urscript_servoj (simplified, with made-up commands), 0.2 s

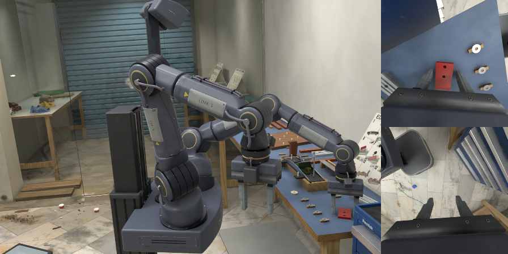R joints 49 -9 21 108 -16 71 -93, 300 -399 1088, 1 -1 -100, 94 -34 1, 55. L joints -17 70 6 53 -27 66 -72, 608 0 873, 0 0 -100, -97 24 0, 58. Torso joints 533. Base. Camera 286 -1227 1499, -16 96 -24, 99 15 -6
right: servoj([0.8515, -0.1590, 0.3750, 1.8879, -0.2717, 1.2368, -1.6304])
right: rq_move(127)
left: servoj([-0.2947, 1.2246, 0.1051, 0.9280, -0.4705, 1.1513, -1.2527])
left: rq_move(120)
set_torso([0.533])
set_base([0.000, 0.000, 0.0000])

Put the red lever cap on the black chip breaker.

left: servoj([-0.2949, 1.2268, 0.1052, 0.9229, -0.4703, 1.1553, -1.2540])
left: rq_move(213)
set_base([0.000, 0.000, 0.0001])
